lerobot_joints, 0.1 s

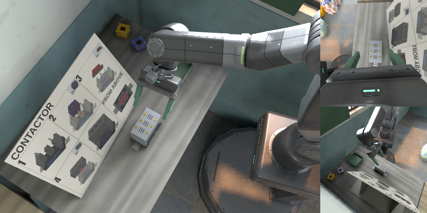R joints 3 32 80 40 70 81, 561 57 172, 8 60 -80, 99 -15 -1, 85. Torso joints 414. Camera 480 356 982, 7 -36 -93, -96 -27 4
{"j1.pos": 3.0, "j2.pos": 31.5, "j3.pos": 79.8, "j4.pos": 39.6, "j5.pos": 70.1, "j6.pos": 81.4, "grip.pos": 77, "t1.pos": 414.1}

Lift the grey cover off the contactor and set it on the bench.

{"j1.pos": 2.8, "j2.pos": 32.0, "j3.pos": 82.6, "j4.pos": 43.5, "j5.pos": 64.3, "j6.pos": 82.2, "grip.pos": 77, "t1.pos": 414.1}
